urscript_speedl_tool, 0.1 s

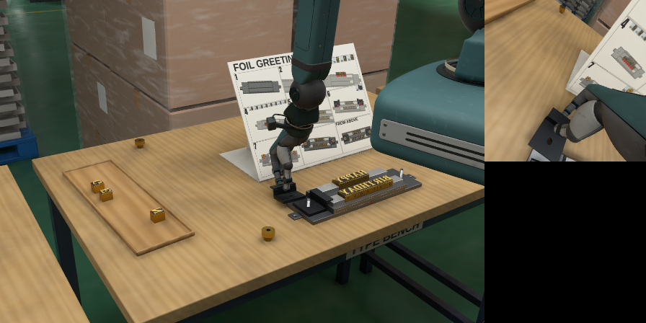R 104 575 1082, 7 93 -37, -34 37 87, 4, tips 15 33 124, 15 62 125, 6 44 72. Base. Camera 1450, 1 43 90, 100 -1 0

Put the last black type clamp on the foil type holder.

speedl(in_tool([0.022, 0.005, -0.009, -0.21, 0.06, -0.04]), a=5)
rq_move(255)
set_thumb([0.000, 0.000, 0.000])
set_index([0.000, 0.000, 0.000])
set_middle([0.000, 0.000, -0.009])
set_base([0.000, 0.000, 0.00])
